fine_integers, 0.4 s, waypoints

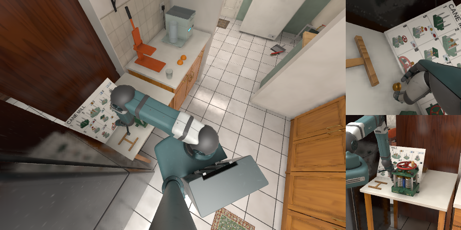R 466 406 27, 22 -10 -97, 47 88 2, 18, tips 15 24 124, 15 70 125, 6 43 73. Base. Camera -2 152 929, 41 -15 -90, -35 -94 0
46621,40603,2675,6986,28153,-626,1802,1541,2391,12389,1529,7047,12465,614,4339,7349,0,0,0

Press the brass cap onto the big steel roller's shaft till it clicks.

46651,40646,1628,6987,28142,-602,2121,1538,2143,12397,1524,7308,12480,647,4353,7432,-1,1,-3
